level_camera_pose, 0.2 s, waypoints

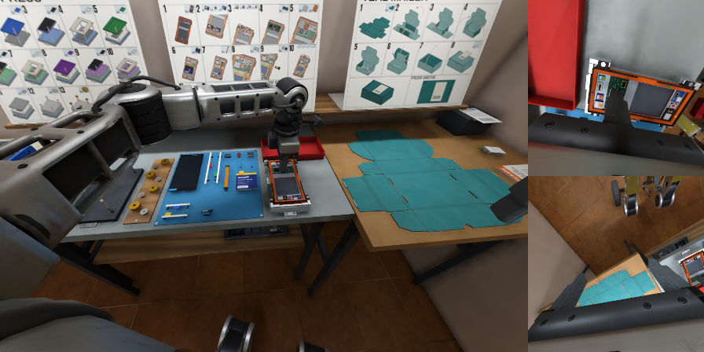R 317 162 98, 0 100 0, -97 0 26, 110. L 56 368 407, 0 100 0, 8 0 -100, 0. Base. Head 15 45. Camera 408, 0 71 71, 100 0 0
R579541274500600500403500526110 L514592352500600500508500400000 B500500500 E500500

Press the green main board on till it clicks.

R579540275 L512589353500600500501500400019
